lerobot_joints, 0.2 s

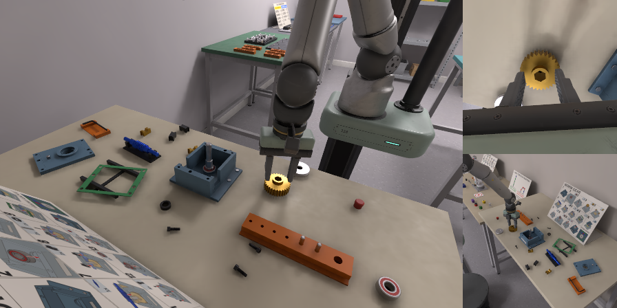R joints 43 34 31 117 -29 36 -18, 467 -136 41, 0 0 -100, 42 -91 0, 43. Torso joints 510. Base. Camera 918 -42 421, -73 -36 -59, -47 88 4
{"j1.pos": 42.8, "j2.pos": 34.1, "j3.pos": 30.6, "j4.pos": 117.5, "j5.pos": -28.9, "j6.pos": 35.9, "j7.pos": -17.6, "grip.pos": 39, "t1.pos": 510.3, "forward.pos": 0.0, "left.pos": 0.0, "turn_left.pos": 0.0}

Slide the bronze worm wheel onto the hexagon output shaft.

{"j1.pos": 42.0, "j2.pos": 34.9, "j3.pos": 29.7, "j4.pos": 117.6, "j5.pos": -29.6, "j6.pos": 34.9, "j7.pos": -17.0, "grip.pos": 39, "t1.pos": 510.4, "forward.pos": 0.0, "left.pos": 0.0, "turn_left.pos": 0.0}
